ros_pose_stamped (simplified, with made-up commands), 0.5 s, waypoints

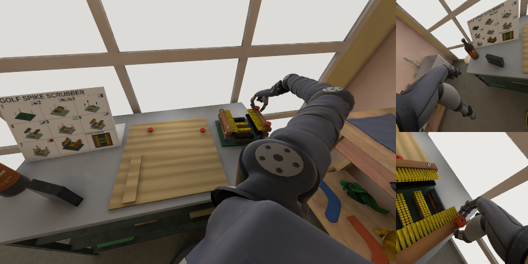R 236 -837 132, 0 0 -100, 97 -24 0, 40, tips 15 19 125, 23 74 126, 6 74 125, -10 40 66, -21 39 60. L 401 302 462, 0 0 -100, -100 0 0, 96, tips 15 12 123, 21 -106 124, 4 -106 125, -13 -107 122, -28 -104 102. Base. Head -52 44. Camera 101 -66 603, 44 -56 -70, -79 -61 0
right_pose: {position: {x: 0.2363, y: -0.8372, z: 0.1325}, orientation: {x: 0.788, y: 0.616, z: 0.001, w: 0.001}}
right_gripper: {position: 0.0399}
right_thumb: {thumb_x: 0.0150, thumb_y: 0.0192, thumb_z: 0.1246}
right_index: {index_x: 0.0234, index_y: 0.0743, index_z: 0.1257}
right_middle: {middle_x: 0.0061, middle_y: 0.0740, middle_z: 0.1249}
right_ring: {ring_x: -0.0100, ring_y: 0.0402, ring_z: 0.0662}
right_little: {little_x: -0.0215, little_y: 0.0389, little_z: 0.0596}
left_pose: {position: {x: 0.4012, y: 0.3025, z: 0.4617}, orientation: {x: 0.708, y: -0.707, z: 0.000, w: 0.000}}
left_gripper: {position: 0.0960}
left_thumb: {thumb_x: 0.0150, thumb_y: 0.0120, thumb_z: 0.1231}
left_index: {index_x: 0.0211, index_y: -0.1056, index_z: 0.1242}
left_middle: {middle_x: 0.0040, middle_y: -0.1062, middle_z: 0.1253}
left_ring: {ring_x: -0.0126, ring_y: -0.1069, ring_z: 0.1215}
left_little: {little_x: -0.0282, little_y: -0.1044, little_z: 0.1022}
base: {forward: 0.0000, left: 0.0000, turn_left: 0.000}
head: {pan: -0.913, tilt: 0.775}

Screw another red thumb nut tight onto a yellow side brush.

right_pose: {position: {x: 0.2357, y: -0.8360, z: 0.1346}, orientation: {x: 0.831, y: 0.557, z: 0.001, w: 0.001}}
right_gripper: {position: 0.0162}
right_thumb: {thumb_x: 0.0160, thumb_y: 0.0386, thumb_z: 0.1207}
right_index: {index_x: 0.0225, index_y: 0.0622, index_z: 0.1239}
right_middle: {middle_x: 0.0062, middle_y: 0.0644, middle_z: 0.1229}
right_ring: {ring_x: -0.0100, ring_y: 0.0402, ring_z: 0.0642}
right_little: {little_x: -0.0215, little_y: 0.0389, little_z: 0.0576}
left_pose: {position: {x: 0.4007, y: 0.3027, z: 0.4617}, orientation: {x: 0.708, y: -0.707, z: 0.000, w: 0.000}}
base: {forward: -0.0001, left: 0.0000, turn_left: 0.000}
